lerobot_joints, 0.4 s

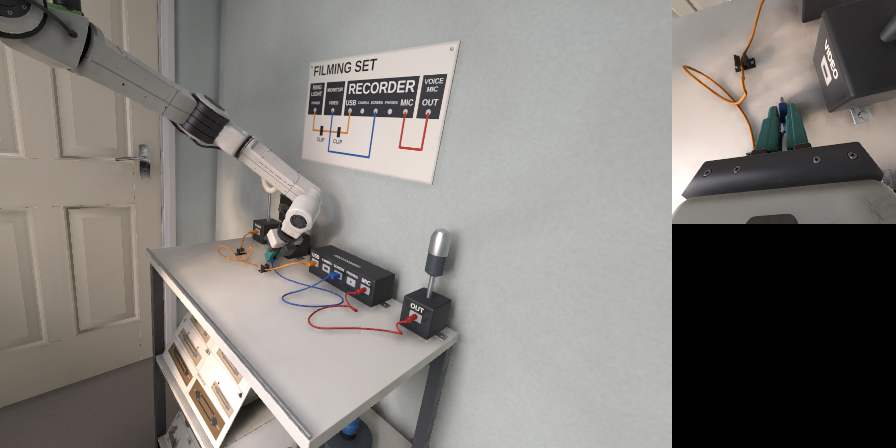R joints -19 73 119 53 -61 -83 45, 876 59 23, 4 64 -77, 100 -7 0, 12. Torso joints 525. Base. Camera 354 -712 383, 69 68 -25, 72 -69 12
{"j1.pos": -19.4, "j2.pos": 73.3, "j3.pos": 119.0, "j4.pos": 53.3, "j5.pos": -60.5, "j6.pos": -83.2, "j7.pos": 44.8, "grip.pos": 13, "t1.pos": 525.1, "forward.pos": 0.0, "left.pos": 0.0, "turn_left.pos": 0.0}

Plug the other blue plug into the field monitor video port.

{"j1.pos": -19.5, "j2.pos": 73.8, "j3.pos": 118.9, "j4.pos": 54.3, "j5.pos": -60.7, "j6.pos": -83.9, "j7.pos": 44.4, "grip.pos": 24, "t1.pos": 525.2, "forward.pos": 0.1, "left.pos": 0.0, "turn_left.pos": 0.0}
